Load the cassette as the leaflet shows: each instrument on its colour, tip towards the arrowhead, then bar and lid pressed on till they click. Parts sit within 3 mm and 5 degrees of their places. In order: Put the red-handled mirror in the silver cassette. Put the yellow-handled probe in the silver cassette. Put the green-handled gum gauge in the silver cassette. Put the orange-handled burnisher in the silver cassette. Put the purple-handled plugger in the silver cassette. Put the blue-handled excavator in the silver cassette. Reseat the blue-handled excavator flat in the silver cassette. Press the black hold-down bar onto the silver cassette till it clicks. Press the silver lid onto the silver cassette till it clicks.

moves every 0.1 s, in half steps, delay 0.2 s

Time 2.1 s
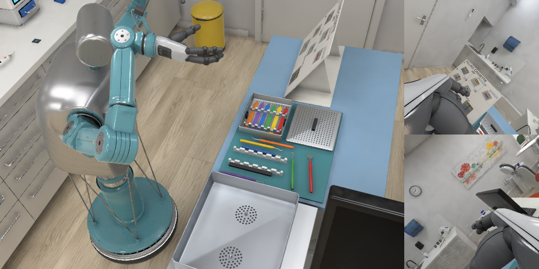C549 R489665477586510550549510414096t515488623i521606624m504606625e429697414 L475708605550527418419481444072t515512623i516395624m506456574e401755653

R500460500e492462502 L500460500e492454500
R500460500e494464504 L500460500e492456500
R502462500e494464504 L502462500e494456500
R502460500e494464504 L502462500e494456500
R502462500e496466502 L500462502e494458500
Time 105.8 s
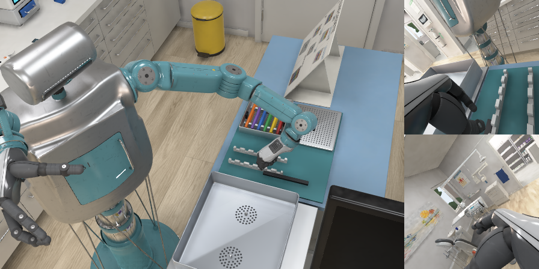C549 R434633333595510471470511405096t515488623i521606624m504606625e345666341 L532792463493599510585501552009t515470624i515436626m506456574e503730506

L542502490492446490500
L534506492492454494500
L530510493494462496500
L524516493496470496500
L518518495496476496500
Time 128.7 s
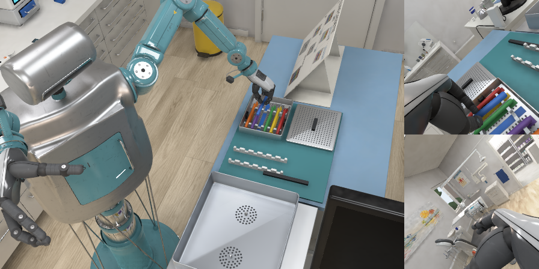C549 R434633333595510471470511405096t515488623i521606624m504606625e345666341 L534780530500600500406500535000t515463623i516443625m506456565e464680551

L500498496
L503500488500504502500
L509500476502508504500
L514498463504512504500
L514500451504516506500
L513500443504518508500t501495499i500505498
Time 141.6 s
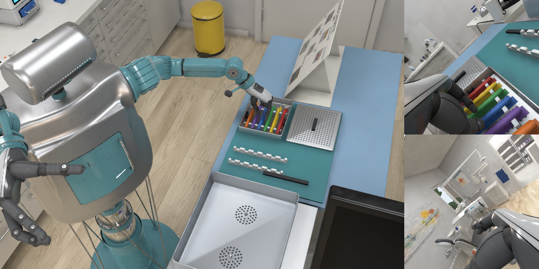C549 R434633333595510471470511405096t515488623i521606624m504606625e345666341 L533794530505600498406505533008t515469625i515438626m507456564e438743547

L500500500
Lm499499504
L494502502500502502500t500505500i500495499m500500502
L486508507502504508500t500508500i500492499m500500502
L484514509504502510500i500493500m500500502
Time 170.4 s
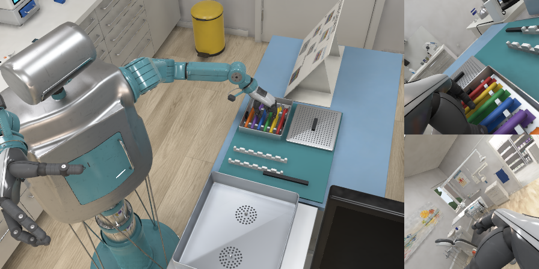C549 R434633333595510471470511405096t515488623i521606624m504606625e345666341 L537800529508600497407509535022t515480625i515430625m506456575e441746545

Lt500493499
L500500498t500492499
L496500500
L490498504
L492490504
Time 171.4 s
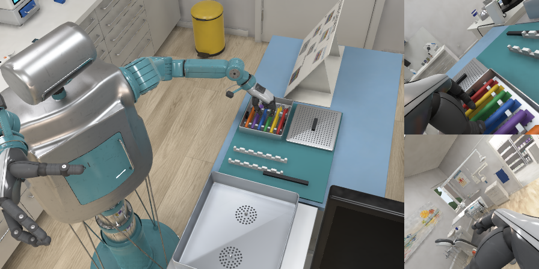C549 R434633333595510471470511405096t515488623i521606624m504606625e345666341 L536794529509600497407509535014t515472624i515431626m506456574e439744547

Lt500499500i500501500m500501500
Lt500501500i500499500
Lt500498500i500503500m500500499
Lt500500501i500501501m500499500
Lt500499500i500501500
Lt500495499i501505499m500500499
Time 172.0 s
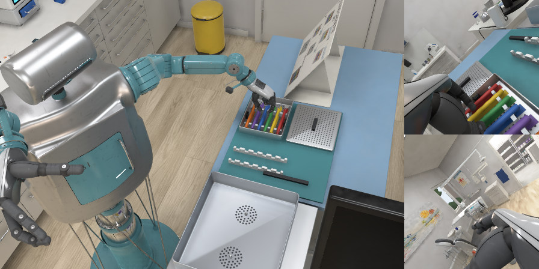C549 R434633333595510471470511405096t515488623i521606624m504606625e345666341 L536790529508600497407509535012t515473624i515434625m507457574e439743548

L500498496500502498500t500499500i500502500m499500500
L503488480508512492500t500496499i500505499m500500499
L504478458517524483500t501494498i501507498m500500497
L507478436521538477500t500501501i500498501m500500501
L508484418521550477500i499495501
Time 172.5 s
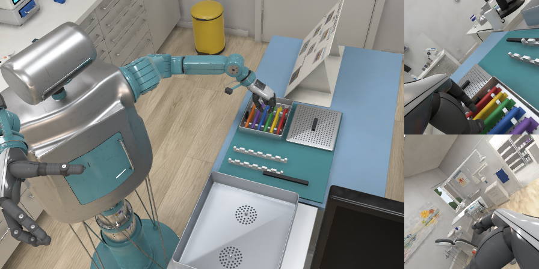C549 R434633333595510471470511405096t515488623i521606624m504606625e345666341 L536788527513599500410511541006t515469623i516439625m506456573e438743548

L511488405517560485500t499505502m500500502
L515492397516566493500m500500501
L517496393512568497500
L517500391510568500500
L517504391512568501500
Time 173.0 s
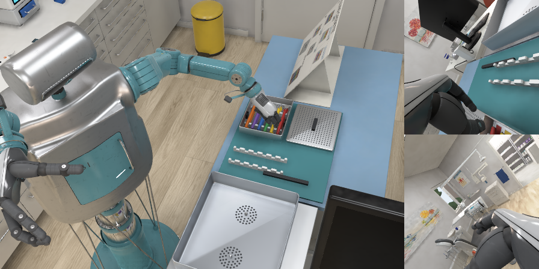C549 R434633333595510471470511405096t515488623i521606624m504606625e345666341 L540785503529595505444512582009t515470625i515436625m506456574e447739549

L517508393512568501500
L517512401508562508500
L516512413507556514500
L513512433507544516500
L512512449505532518500
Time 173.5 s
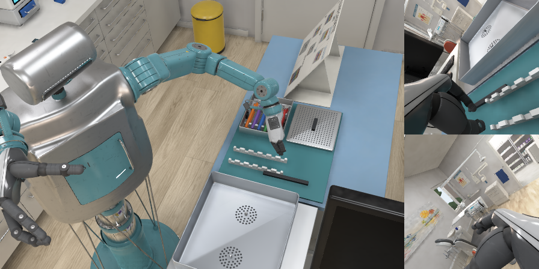C549 R434633333595511471469511405096t515488623i521606624m504606625e345666341 L544787474526597497502502600010t515471625i515436625m506456574e475732542

L510514461505524520500
L510516469505522522500
L509522472503518520500
L507528474503514518500
L503524482503510512500
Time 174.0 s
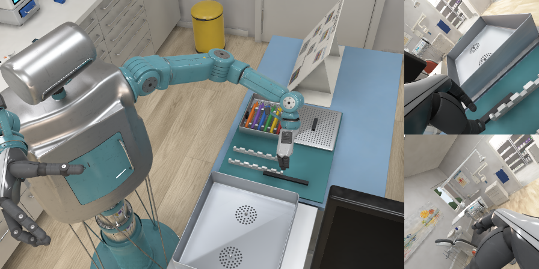C549 R434633333595511471469511405096t515488623i521606624m504606625e345666341 L547791463507600497529500596010t515471625i515436625m506456574e494728525

L500512490500506506500
hold
hold
hold
L502516498
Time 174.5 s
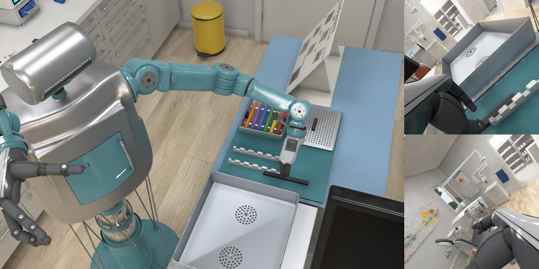C549 R434633333595510471470511405096t515488623i521606624m504606625e345666341 L547795459499600498535502594010t515471625i515436625m506456574e498734514

L502532496
L500536496
L500530500
L500522500
L500514500
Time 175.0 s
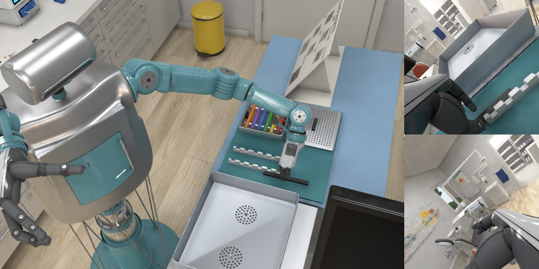C549 R434633333595511471470511405096t515488623i521606624m504606625e345666341 L547801459499600498535502594010t515471625i515436625m506456574e497737511

L502508500
hold
hold
Lt500496500i500502500
Lt500494500i501504500
hold
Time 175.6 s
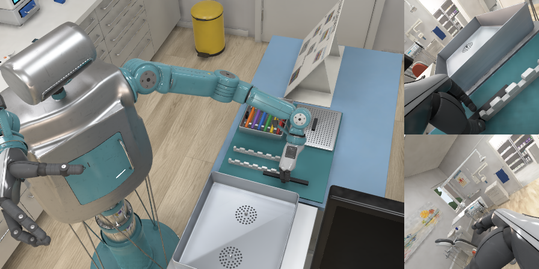C549 R434633333595510471470511405096t515488623i521606624m504606625e345666341 L547804459500600498534502594010t515471625i515436625m506456574e497738509

Lt500493499i501504500
Lt500493499i500504500
Lt500498499i499500500
Lt501489497i501509497m500500499
Lt502479492i503519492m500500497
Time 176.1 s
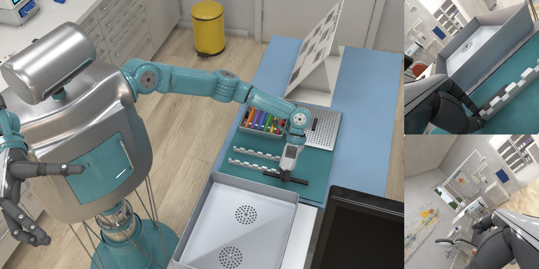C549 R434633333595510471470511405096t515488623i521606624m504606625e345666341 L547804459500600498534502594003t515466625i516440626m506456574e497738509

Lt503471487i505526487
Li505525488m500500497
Li505525488m500500497
Lt503473488m500500497
Lm500500497
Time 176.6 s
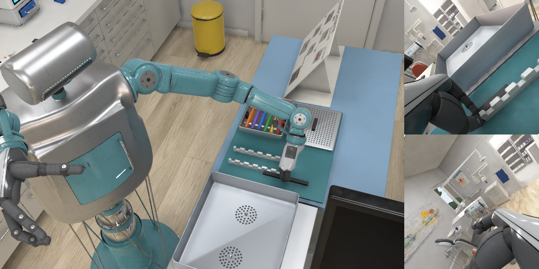C549 R434633333595510471470511405096t515488623i521606624m504606625e345666341 L547804459500600498535502594000t515464624i516441625m506456571e497738509

hold
L500496500m500500497
L500490500
L500480500
L500468500m500500497
L500454500
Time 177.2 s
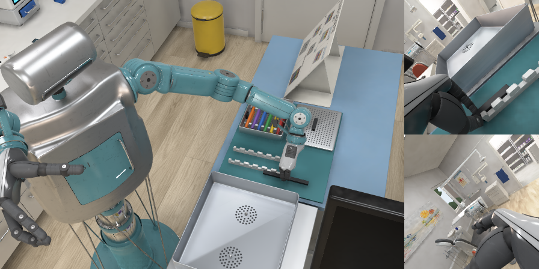C549 R434633333595510471470511405096t515488623i521606624m504606625e345666341 L547802459500600498535502594000t515464624i516441625m507456566e497738510

L500448500
L500466502m500499498
L500488500
hold
hold
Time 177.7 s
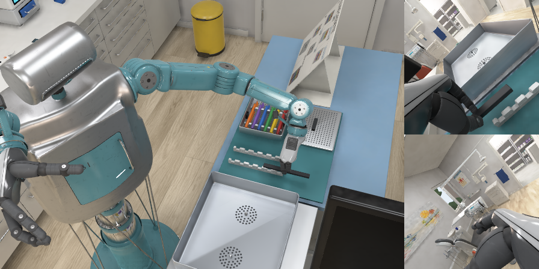C549 R434633333595510471470511405096t515488623i521606624m504606625e345666341 L547793459500600498535502594000t515464624i516441625m507455563e498733514

L495482518499500488500
L492464534497500476500e480444581
L488464541497500474500e474438583
L488476539497500478500e471462564
L488486541499500480500e461490554
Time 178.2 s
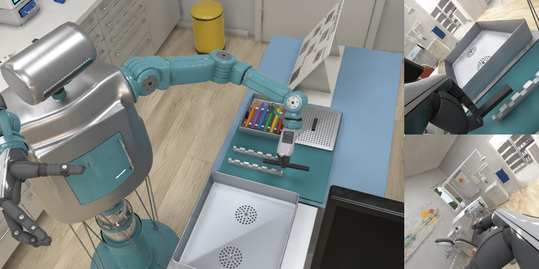C549 R434633333595510471470511405096t515488623i521606624m504606625e345666341 L546788464511599497534499594001t515464624i516441625m507455562e496728522

L489488553501500480500
L486486579505500484500
L485486601507498490500
L485490609510498496500
L485494609510498500500
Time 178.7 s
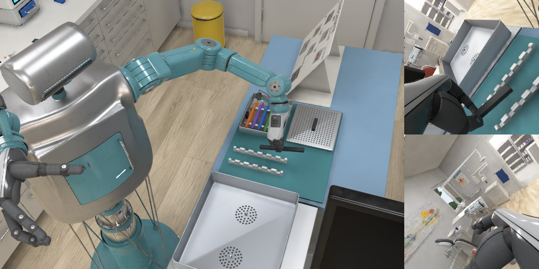C549 R434633333595510471470511405096t515488623i521606624m504606625e345666341 L544783479528596498534492594001t515464624i516441625m507455562e484725538

L485500609510498502500e457500528
L483506609508498504500e465496524
L485508607506498510500
L489512601503498520500
L492518588495500530500
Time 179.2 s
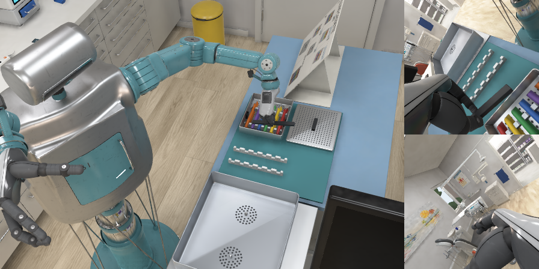C549 R434633333595510471470511405096t515488623i521606624m504606625e345666341 L539782509528596505532485594001t515464624i516441625m507455562e470728546

L496524572490500533500
L497530552490500531500
L500526534491500524500e560482463
L501512518
L500502508500500504500
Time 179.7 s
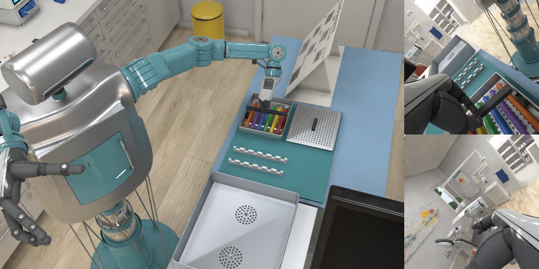C549 R434633333595510471470511405096t515488623i521606624m504606625e345666341 L536789528503600499534500594001t515464624i516441625m507455562e478726543

hold
hold
L502516498
L504530498
L504530498
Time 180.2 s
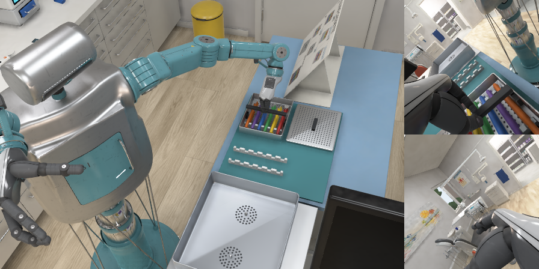C549 R434633333595510471470511405096t515488623i521606624m504606625e345666341 L536790530500600498534502594001t515464624i516441625m507455562e483724540

L502524500
L500518500
L500512500
L500510500
L500512500
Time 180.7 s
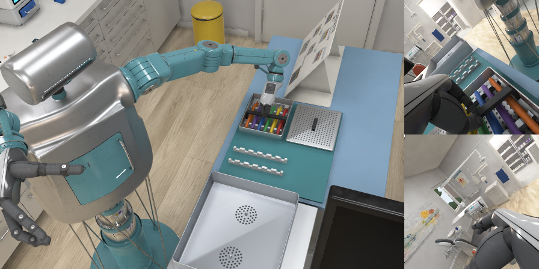C549 R434633333595510471470511405096t515488623i521606624m504606625e345666341 L537796529500600498534502594001t515464624i516441625m507455562e485727536

hold
L498512500
hold
L498512500500498502500
hold
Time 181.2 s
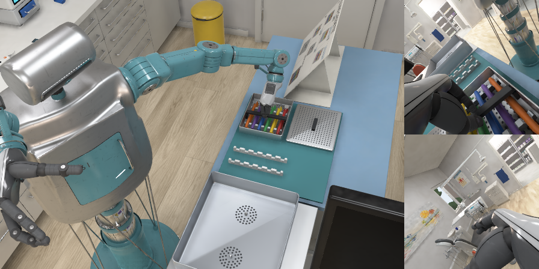C549 R434633333595510471470511405096t515488623i521606624m504606625e345666341 L537796529500600498534502594000t515464624i516441625m507455562e486727536

hold
L500508502
L498502502
L498500500
L498498500
L498498500
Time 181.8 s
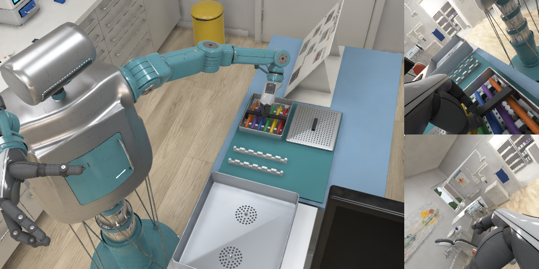C549 R434633333595510471470511405096t515488623i521606624m504606625e345666341 L537796530499600498534502594001t515464624i516441625m507455562e486727536

L498498500
hold
hold
L500504500
L500508500
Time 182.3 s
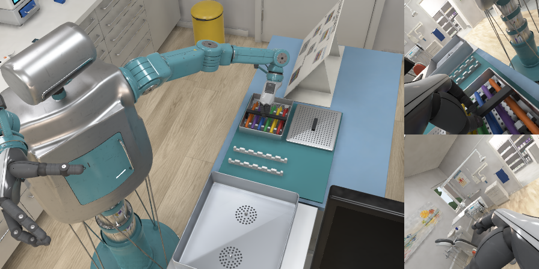C549 R434633333595510471470511405096t515488623i521606624m504606625e345666341 L536796530499600498533502594001t515464624i516441625m507455562e485726537

L500510500
L500508500
hold
hold
L500508500
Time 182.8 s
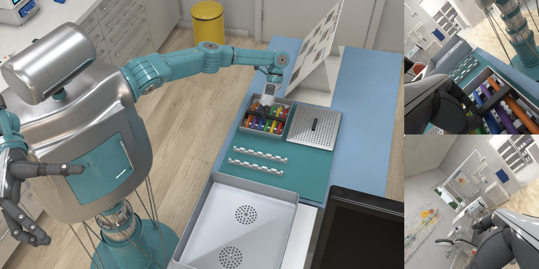C549 R434633333595510471470511405096t515488623i521606624m504606625e345666341 L536797529499600498533502594001t515464624i516441625m507455562e485727536

L500516500
L500522502
L500526502
L500528502
L498530502
hold
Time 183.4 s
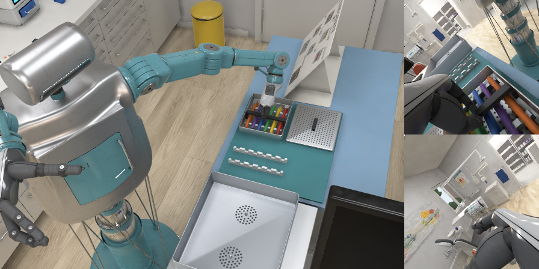C549 R433633332595510471470511405096t515488623i521606624m504606625e345666341 L537798529499600498534503594000t515463624i516441624m507455562e487728534

L498522500
L498512502
L498500502
L498494500
L498488500
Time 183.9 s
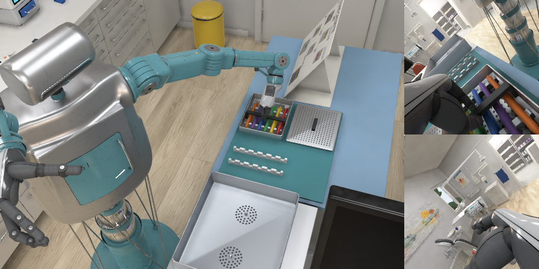C549 R433633332595510471470511405096t515488623i521606624m504606625e345666341 L537799529499600498534502594000t515463624i516441625m507455562e487728533

L498488500
hold
hold
L502500500
hold
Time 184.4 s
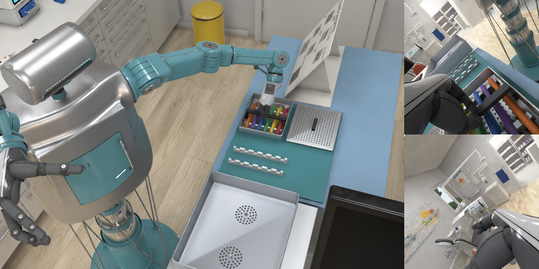C549 R434633333595510471470511405096t515488623i521606624m504606625e345666341 L536797530499600498533502594000t515463624i516441625m507455562e485727536

hold
L500492500t504471486i506528487
L500484500t504469485i506529486e495486510
L498474500500500496500i506530485e485478525
L498468500498498494500e479484527
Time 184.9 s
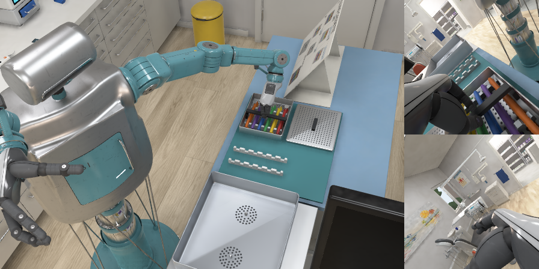C549 R434633333595510471470511405096t515488623i521606624m504606625e345666341 L537796530499600498533502594000t515463624i516441625m507455562e485727536

L498476500
L500494500
L500514500
L500528500
L500526500
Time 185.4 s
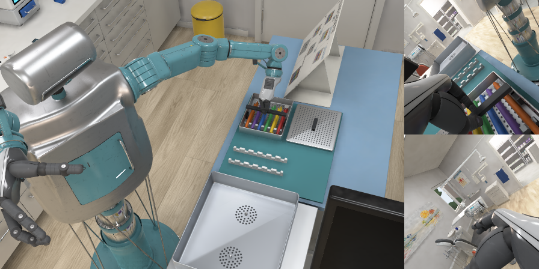C549 R434633333595510471470511405096t515488623i521606624m504606625e345666341 L536791530502600497533502595000t515463624i516441625m507455562e482724540

L502520500
L500516500
L500514500
L500512500
L500508500
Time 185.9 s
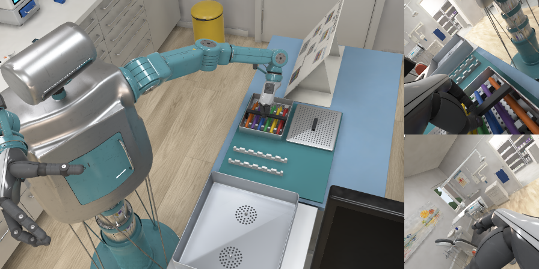C549 R434633333595510471470511405096t515488623i521606624m504606625e345666341 L537797530502600497533502594000t515463624i516441625m507455562e484726538

L500504500
hold
hold
L500508500
L500516500
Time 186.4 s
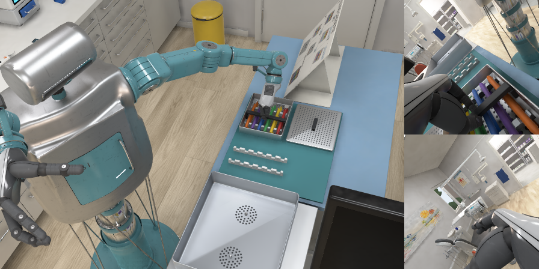C549 R434633333595510471470511405096t515488623i521606624m504606625e345666341 L537798530502600497533502595000t515463624i516441625m507455562e484727537

L500522502
L500526502
L498528502
L498530502
L498530502
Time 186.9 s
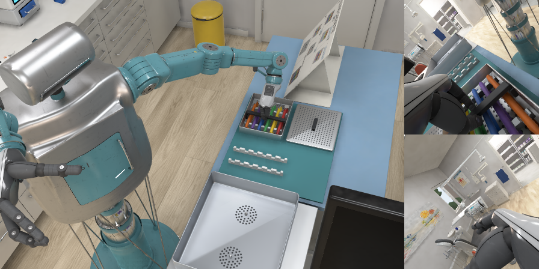C549 R433633332595510471470511405096t515488623i521606624m504606625e345666341 L537799529502600496533503594000t515463624i516441625m507455562e486728535

hold
Lt504479490i504520490
Lt503482492i503517492
Lt501505503i499494503m500502511
Lt501505502i499494502m500502512
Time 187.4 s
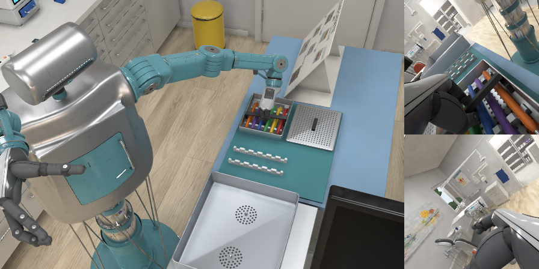C549 R434633333595511471470511405096t515488623i521606624m504606625e345666341 L537803530502600497533502595000t514456622i517448623m507455562e486730534

Lt502492497i501506497m500501508
Lt503477490i504522490m500499499
Lt503475488i504524488m500500497
Lt504475487i505525487m500500497
L500496500t503482492i503518492m500500497
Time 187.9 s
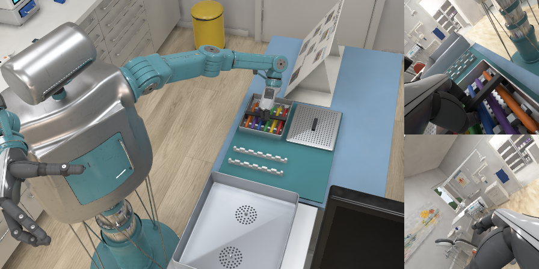C549 R434633333595510471470511405096t515488623i521606624m504606625e345666341 L537803530502600497533502595000t515455622i517446624m507456571e486730534

L500484500t502490496i502511495m500500497
L498476500t502491497i501510496m500500497
L498476500t501488495i500514494m500500497
L500482500t502490496i501510496m500500497
L502490500m500500497
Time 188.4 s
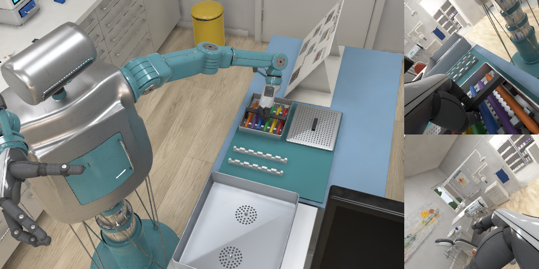C549 R434633333595510471470511405096t515488623i521606624m504606625e345666341 L536799530502600497533502595000t515456623i517446624m507457567e485728536

Li502510496m500499498
hold
Lm500499499
L500494500
L500484500
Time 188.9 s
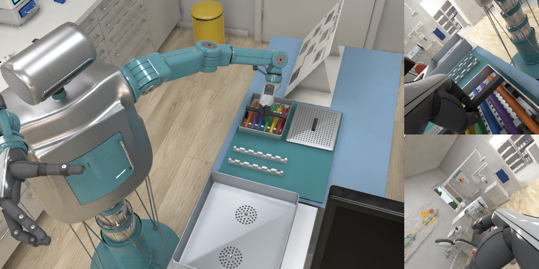C549 R434633333595510471470511405096t515488623i521606624m504606625e345666341 L537798530502600497533502595000t515456623i517446624m507456563e484727537

L496478494504502496500
L493472482509500486500
L488470469513500475500t502489495i502512495e426500552
L484472451513500471500t502488495e424520540
L483478431509500478500t502490496i501510496e441524523
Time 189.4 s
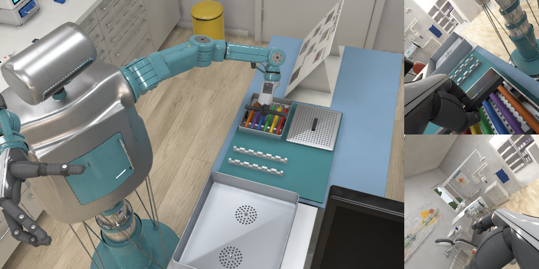C549 R434633333595510471470511405096t515488623i521606624m504606625e345666341 L536793527509600502533495594000t515456623i517446624m507455563e478725542

L482486413501502488500e472518507
L481494405492504500500e496512496
L482502411487504511500t502487495i502513495e515510487
L486510427483504519500t503484493i503517493e529508481
L491516448479504523500t503480491i504520490
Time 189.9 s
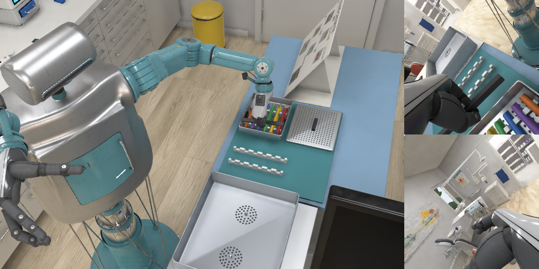C549 R434633333595510471470511405096t515488623i521606624m504606625e345666341 L532789507520598504533489594000t515456623i517446624m507455563e467729548

L497526470481502521500
L499544486489502513500t503487495i502513494m500499499
L500554496t503490496i502510496
L500548500t503488496i502511496
L500536500t503487495i502512495
